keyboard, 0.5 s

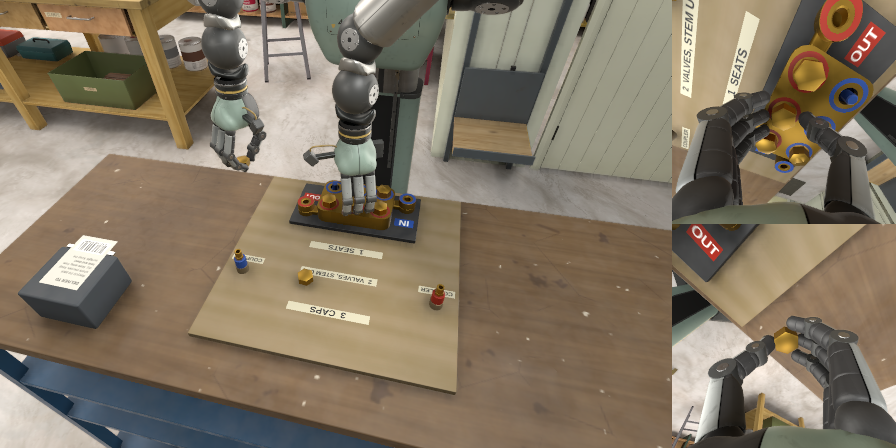R -209 496 694, -5 100 -2, -73 -5 -68, 22, tips 0 -18 144, 23 12 145, 0 22 147, -23 15 146. L 27 543 606, 0 100 -6, -16 6 99, 34, tips 0 27 145, 23 -24 146, 0 -25 146, -23 -24 146. Base. Camera 618, -1 71 70, 100 2 0

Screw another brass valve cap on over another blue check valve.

R> x15 L> d1 r13 s2 i1 q49 j1
